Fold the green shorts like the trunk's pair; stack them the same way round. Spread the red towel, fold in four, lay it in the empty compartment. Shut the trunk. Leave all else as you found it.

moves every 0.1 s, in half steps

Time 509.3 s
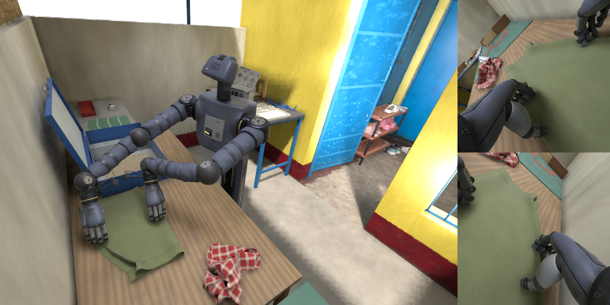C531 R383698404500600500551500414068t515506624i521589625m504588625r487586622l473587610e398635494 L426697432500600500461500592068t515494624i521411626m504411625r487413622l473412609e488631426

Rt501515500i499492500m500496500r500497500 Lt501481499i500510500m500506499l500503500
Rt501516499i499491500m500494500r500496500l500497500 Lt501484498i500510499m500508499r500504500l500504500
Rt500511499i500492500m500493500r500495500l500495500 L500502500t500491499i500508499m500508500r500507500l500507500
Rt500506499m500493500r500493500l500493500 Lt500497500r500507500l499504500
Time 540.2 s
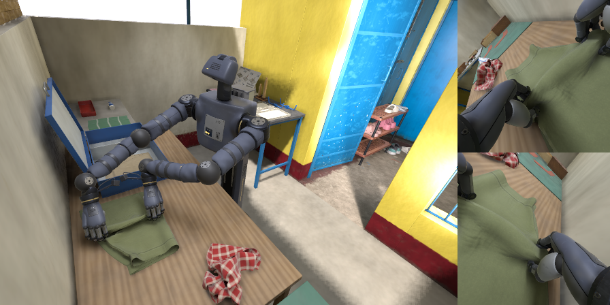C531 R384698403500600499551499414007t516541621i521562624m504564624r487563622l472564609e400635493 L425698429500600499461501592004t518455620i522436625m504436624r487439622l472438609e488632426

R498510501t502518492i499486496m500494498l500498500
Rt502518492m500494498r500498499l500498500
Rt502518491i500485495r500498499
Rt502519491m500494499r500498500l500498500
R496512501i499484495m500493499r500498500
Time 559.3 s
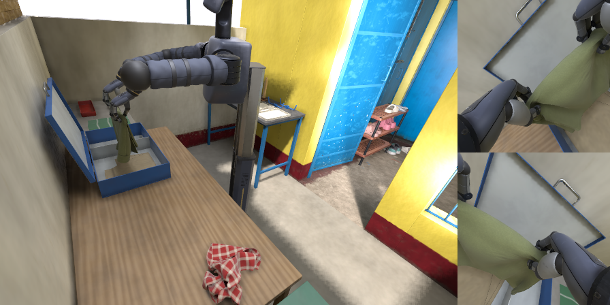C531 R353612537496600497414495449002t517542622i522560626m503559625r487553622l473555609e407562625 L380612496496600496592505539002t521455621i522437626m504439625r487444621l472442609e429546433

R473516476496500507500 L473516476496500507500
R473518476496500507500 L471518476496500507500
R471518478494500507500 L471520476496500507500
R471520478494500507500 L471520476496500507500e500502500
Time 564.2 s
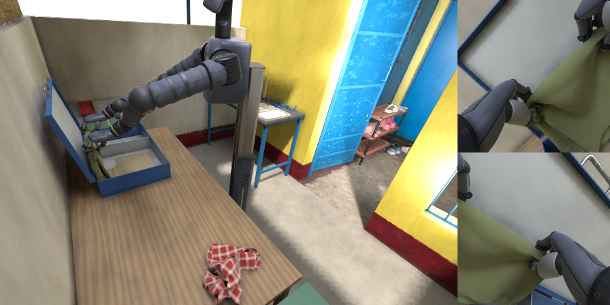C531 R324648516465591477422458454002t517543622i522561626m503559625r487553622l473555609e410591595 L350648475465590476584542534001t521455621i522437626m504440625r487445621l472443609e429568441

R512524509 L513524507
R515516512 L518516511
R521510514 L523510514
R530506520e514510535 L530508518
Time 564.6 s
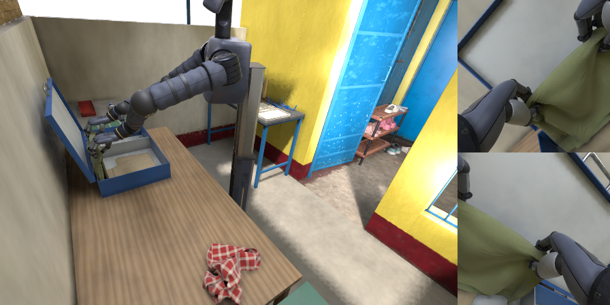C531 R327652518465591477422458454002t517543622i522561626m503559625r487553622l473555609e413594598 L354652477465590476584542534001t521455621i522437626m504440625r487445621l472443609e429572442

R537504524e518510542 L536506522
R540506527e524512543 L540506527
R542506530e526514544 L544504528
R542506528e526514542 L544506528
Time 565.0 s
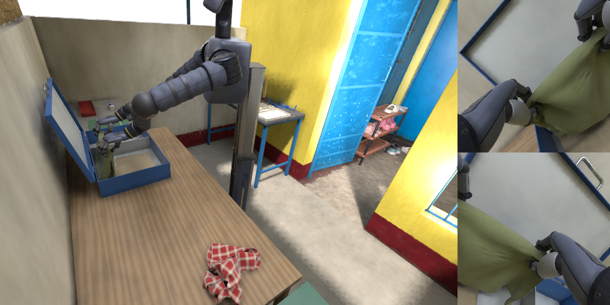C531 R336653524465591477422458454002t517543622i523561626m503559625r487553622l473555609e418597607 L363653483465590476584542534001t521455621i522437626m504439625r487445621l472443609e430574443

R541508525e527512538 L541508525
R539510525e524508535 L539512525
R539516525501500498500e522508533 L539516525502500499500
R540520527501500496500e525508529 L541520525503500497500
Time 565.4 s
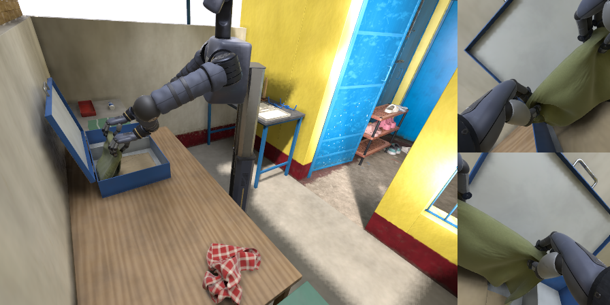C531 R345656530465591478421459454002t517543622i523561626m503559625r487553622l473555609e423599615 L372656489465591477585541534001t521455621i522437626m504440625r487445621l472443609e430577444

R540522527501500496500e528508528 L541522525501500496500
R537522524503500497500e524508525 L539522525501500496500
R535522524503500497500 L535522524
R528520518 L528518518503500497500
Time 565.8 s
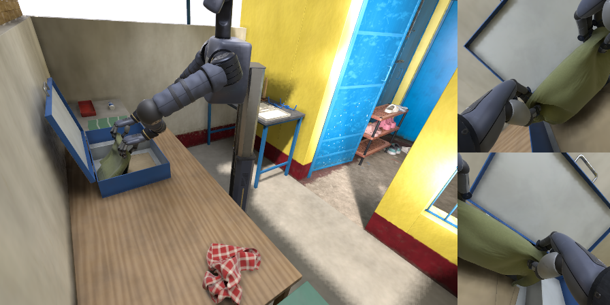C531 R353661535468592479420462453002t517543622i523561626m503559625r487553622l473555609e429601620 L380661494468592478586539535001t521455621i522437626m504440625r487445621l472443609e431581447

R521516514501500498500 L521516514
R511508507502500499500 L511508507
R503502503
hold
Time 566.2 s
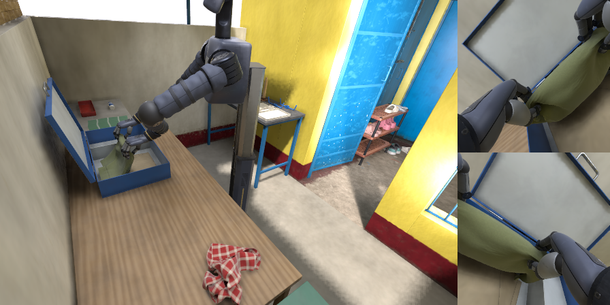C531 R355663536468593480420463453002t517543622i523561626m503559625r487553622l473555609e431602622 L382663495468592479586537535001t521455621i522437626m504440625r487445621l472443609e432583448

hold
hold
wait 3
R509506506501500498500 L509508504501500498500
R520516511501500496500 L520516511503500495500
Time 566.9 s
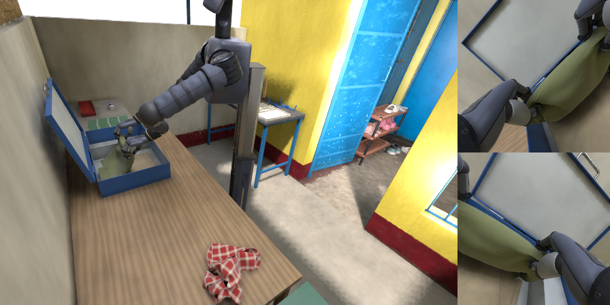C531 R356664537470593480420464453002t517543622i523561626m503559625r487553622l473555609e431602622 L383664496470593479586536535001t521455621i522437626m504440625r487445621l472443609e432584448

R526524517503500495500 L526522517503500495500e518530501
R528524520503500495500 L528524518503500497500e527540501
R530528520503500495500 L530528518503500495500
R530530518503500495500 L528530518503500495500
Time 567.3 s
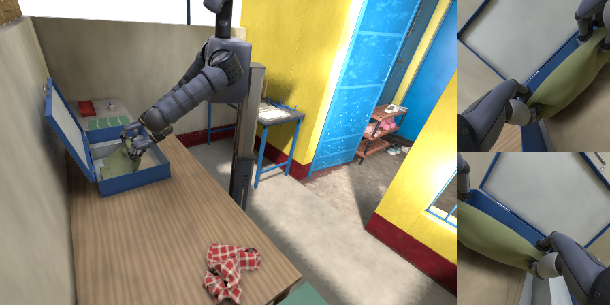C531 R362670541473595483418468452002t517543622i522561626m503559625r487553622l473555609e434603625 L389670500473595482588532536002t521455621i522437626m504440625r487445621l472443609e436590449

R526528517503500495500 L528530518503500495500
R525528517503500495500 L527528515503500497500
R523528516503500495500 L523526514503500497500
R523528516503500495500 L523528514503500495500
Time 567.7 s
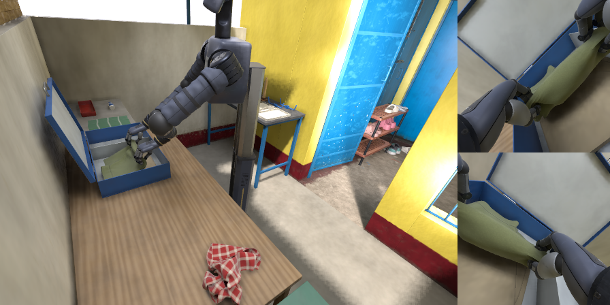C531 R368676545477596485417472451002t517543622i522561626m503559625r487553622l473555609e437604627 L395676504476596484589528537002t521455621i522437626m504440625r487445621l472443609e439595452

R521526514503500497500 L521526514503500495500
R519528513503500497500 L521526514503500495500
R518526511503500495500 L518526511503500495500e505510512
R516522510503500495500 L516524510503500495500e504508509
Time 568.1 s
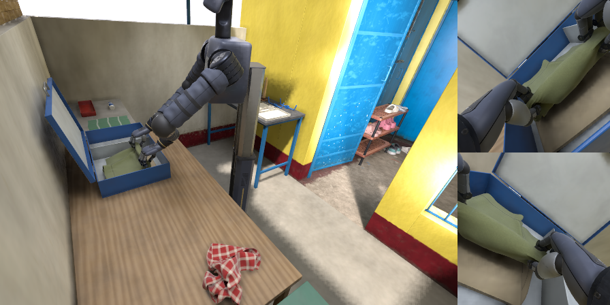C531 R372682547480597487416476450002t517543622i522560626m503559625r487553622l473555609e440605627 L399682506480597486590524537002t521455621i522437626m504440625r487445621l472443609e441598454

R512520509503500495500i497479492 L514520508503500495500e505508505
R511516507503500495500 L511514505503500497500
R505506503 L505506503
Rl500499500 L502502501t498477488
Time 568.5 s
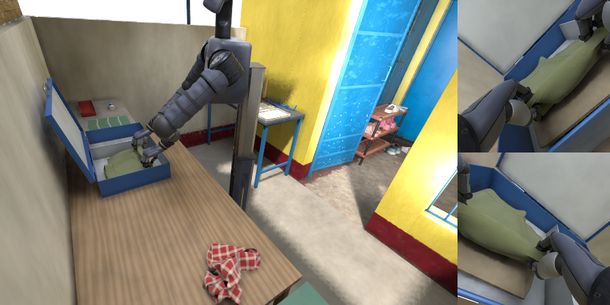C531 R374685548483598489416479450002t516543622i519561626m503559625r487553622l473555609e440605627 L401685508482598488590521538002t521455621i522437626m504440625r487445621l472443609e442600456

hold
L501500498501500498500
hold
hold
R500500500502500499500 L502498501502500499500t498480490i498519493m500508497
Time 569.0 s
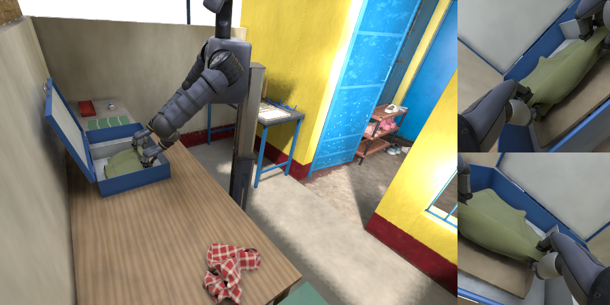C531 R374685548483598489416479450002t516543622i519561626m503559625r487553622l473554609e440605627 L400685507483598488590520538002t521455622i522437626m504440625r487445621l472443609e442600455

R499500502503500497500t502518492i501483494m501493498r500501500l500502500 L502498501503500497500t497483492i498517494m500507497
R499498502503500495500t500503499i502492497m501498499r500504500l500506500 L502500501503500495500t497489496i499514496m500505498r500499500l500499500
R501498502503502495500t499491502i502500499m501502500r500508499l500507500 L502500501503500495500t495503500i500506498m501501499r500495500l500495500
R504500501503500495500t499488502i500503499m500504500r500508499l500507500e484488500 L502498501503500495500t495512502i500500499m501498500r500492500l500493500
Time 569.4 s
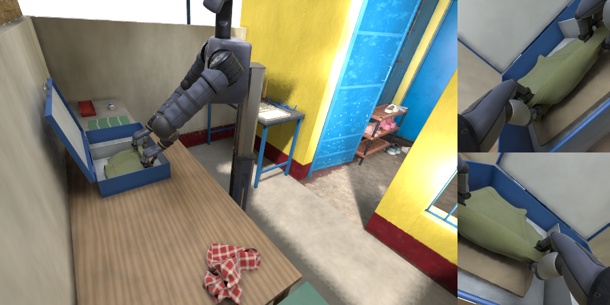C531 R374685549486599491415483450007t516538624i521560626m504560625r487558622l473559609e437603627 L401685508486599490591517538004t520458623i522438626m504440625r487443621l472442609e442599454

R504500501503500495500t499491501i500502499m500503500r500505500l500505500 L504498501503500495500t495512502i499500499r500494500
R502498501503500495500t499490500i500506499m500505500r500506500l500507500 L504498501503500497500t496514501i499495500m500494500r500494500l500493500
R504498499503500495500t500496500i500503500m500503500r500503500 L502498501503500497500i500496500m500496500l500496500
R504498501503500495500t500496500i500505501m500505500r500506500l500507500 L501498502503500495500t499507500i500494500m500494500r500494500l500494500
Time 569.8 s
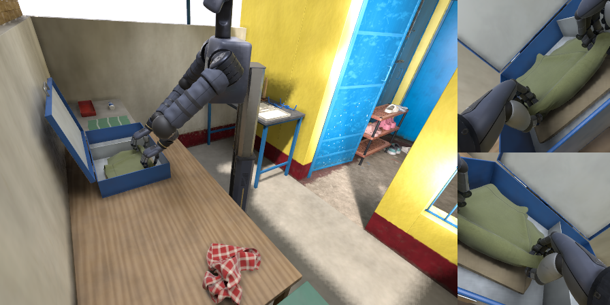C531 R375685549490599494415488449024t515526625i521565625m504565625r487565621l473567609e434601627 L402685508489599493591513538023t514473624i521435625m504435625r487435621l472433609e442599453

R504498501503500495500t500498500i500504501m500504500l500505500 L503498503503500495500t501502500m500497500r500496500
R505498503503500495500t500496500i500505500m500506500r500506500l500506500 L505498503503500495500t501503500i500495500m500495500r500494500l500494500
R505498503503500495500t500498500i500502500m500503500r500503500l500502500 L505498503503500495500
R503498503t500495500i500505500m500505500r500505500l500505500 L503498503503500495500t500505500i500495500m500494500r500495500l500494500
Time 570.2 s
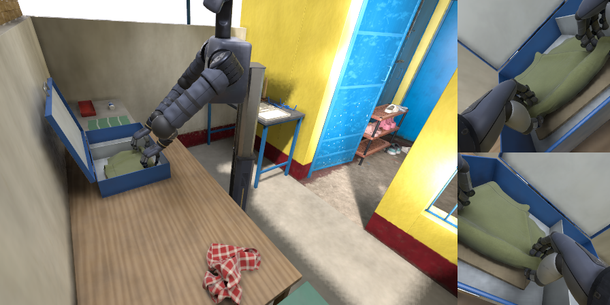C531 R376684550494600496414493449032t515523625i521570626m504571625r487571621l473573609e433600627 L403684509493600495592508539033t515477624i521430625m504430625r487429621l472427609e441598452

R504498501503500495500t500497500i500503500m500503500r500503500l500503500 L504498501503500495500t500503500m500496500l500497500
R507494504t500496500i500504500m500504500r500504500l500504500 L505494503t500503500i500496500m500497500r500497500l500497500
R507488504501500496500 L507488504503500497500t500503500m500498500r500497500l500497500
R507482506503500497500t500497500i500502500m500502500r500502500l500502500 L509480504503500497500i500498500
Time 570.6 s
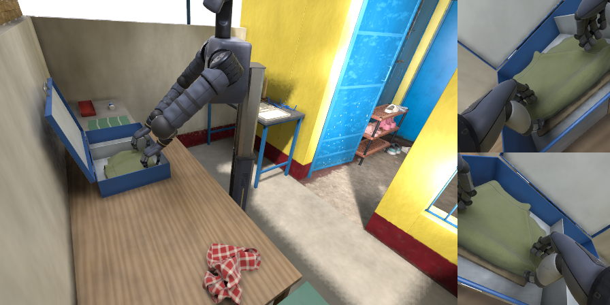C531 R377683551497600498414496449040t515519625i521574626m504575625r487575622l473577609e432598628 L404683510496600498592504539041t515481624i521425625m504425625r487424622l472423609e441597451

R507474504503500495500i500502500m500502500r500502500l500502500 L509474504501500496500t500502500i500498500m500498500e490486491
R507468504i500502500l500502500 L507472504501500496500e488484491
R507466504501500496500t501498500i500502500m500502500r500502500l500502500 L505468503503500495500t500502500m500498500r500499500l501499500e490484489
R505464503m500501500 L505464503
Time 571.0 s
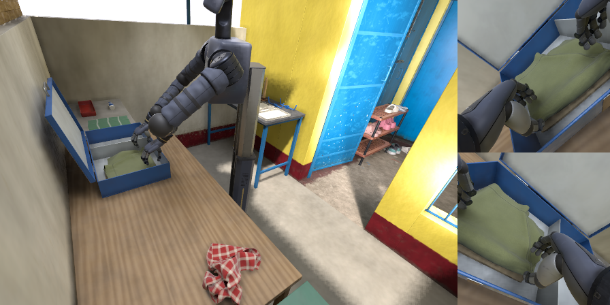C531 R379677552500600500414499449045t515517625i521577626m504577625r487577622l472579609e430594631 L406677511500600499592501539045t515483624i521423625m504423625r487423622l472421609e440594448

R504460501i500501500m500501500l500501500 L503458503i500499500r500498500l500498500
R504452501t500499500 L503452503l500499500
R503446503t500499500i500501500m500501500r500501500l500501500 L503446503t501501500i500498500m500499500l500499500
R503446503l500501500e490470516 L504446501i500499500e486474490
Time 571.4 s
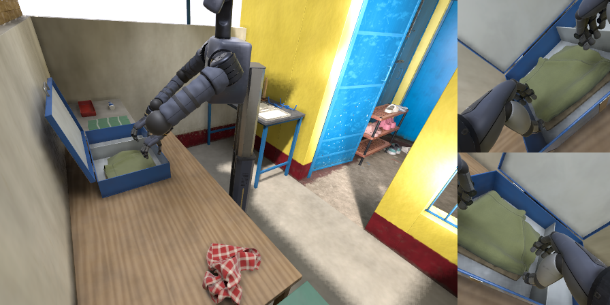C531 R379667552500600500414500449047t515516625i521578626m504578625r487578622l472580609e430590635 L406667511500600500592500539047t515484624i521422625m504422625r487421621l473419609e438591446

R502448501t500498500i500502500m500501500r500502500l500502500 L502448501t500502500i500499500m500499500r500499500l500499500
R500456500m500501500l500501500 L502458501t500501500i500499500m500499500
R500466500t500499500 L502468501
R502480501 L500480500
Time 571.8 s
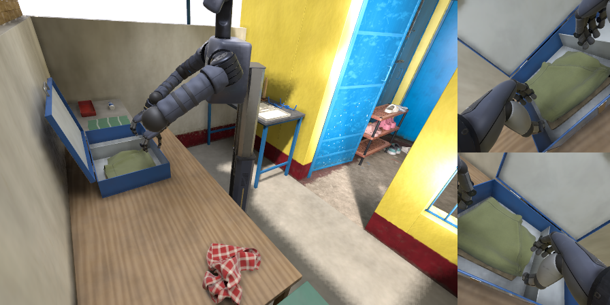C531 R380657553500600500414500449050t515514625i521579626m504579625r487580621l472582609e428585638 L407657511500600500592500539050t515485624i521421625m504421625r487421621l472419609e436587444

hold
R500500500
hold
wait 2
L502502501
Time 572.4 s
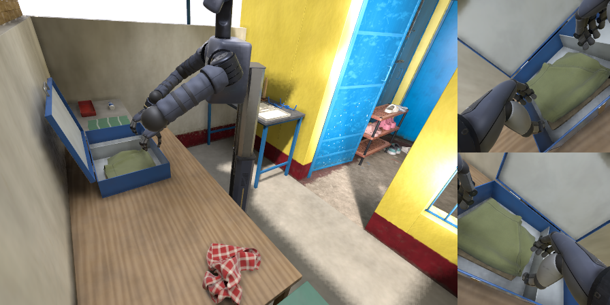C531 R380656553500600500414500449050t515514625i521579626m504579625r487580621l472582609e428585638 L407656511500600500592500539050t515485624i521421625m504421625r487421621l472419609e436586444

R500502500
hold
hold
hold
B500500498
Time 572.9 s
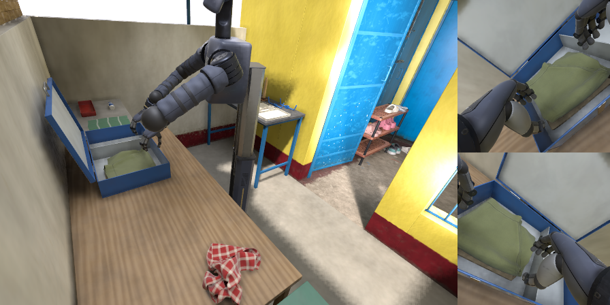C531 R380657553500600500414500449050t515514625i521579626m504579625r487580621l472582609e428585638 L407657512500600500592500539050t515485624i521421625m504421625r487421621l472419609e436587444

B499500491
B499500482
B498500472
L499500504 B498500463
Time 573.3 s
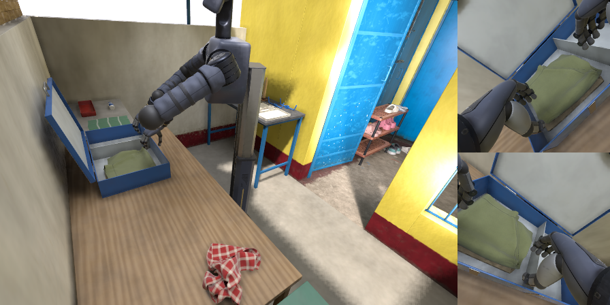C531 R382657560500600500411500454050t515514625i521579626m504579625r487580621l472582609e434585642 L406657518500600500594500533050t515485624i521421625m504421625r487421621l472419609e432587447

B497500454
R501500502 L501500502500502500500 B496500447
R501500502 B496500440
L502498501 B496500434
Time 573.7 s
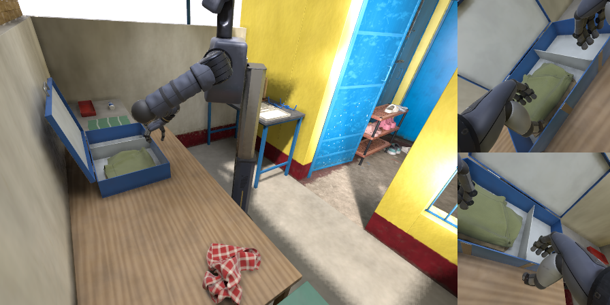C531 R390657581500600500405500470050t515514625i521579626m504579625r487580621l472582609e453585652 L406657535500600500599500516050t515485624i521421625m504421625r487421621l472419609e421587460

B495500429
B495500425
R501498502 B495500422
B495500419
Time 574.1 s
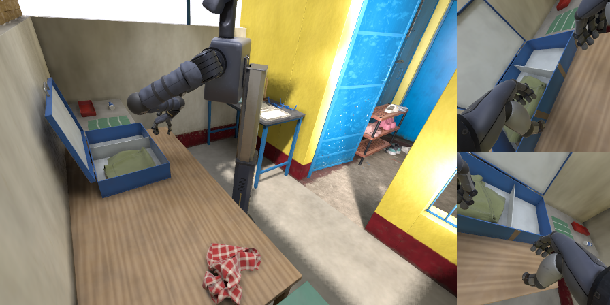C531 R406657607500600500400500493050t515514625i521579626m504579625r487580621l472582609e483585661 L411657558500600500600500493050t515485624i521421625m504421625r487421621l472419609e409587481

B494500418
B494500418
B494500420
R501500498 B495500422
